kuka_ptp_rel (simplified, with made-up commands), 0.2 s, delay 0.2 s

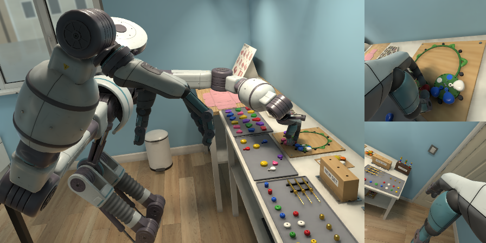R joints 16 82 65 97 87 -105 0, 476 -703 1300, 0 0 -100, 100 0 0, 119, tips 21 -14 152, 30 130 154, 6 130 155. L joints 110 19 -91 79 50 -104 119, 858 60 870, 0 1 -100, -48 -88 -1, 6, tips 24 -38 133, 27 -74 135, 9 -56 79. Torso joints 410. Camera 611 -1231 1546, -19 91 -37, 98 15 -13

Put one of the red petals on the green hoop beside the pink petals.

L: PTP_REL {A1 -0.11, A2 -0.03, A3 -0.02, A4 -0.07, A5 -0.09, A6 0.08, A7 0.01}
L: GRIP(5.8)
L: SET_thumb({thumb_x 0.0, thumb_y 6.0, thumb_z 2.0})
L: SET_index({index_x -1.1, index_y -7.3, index_z 2.6})
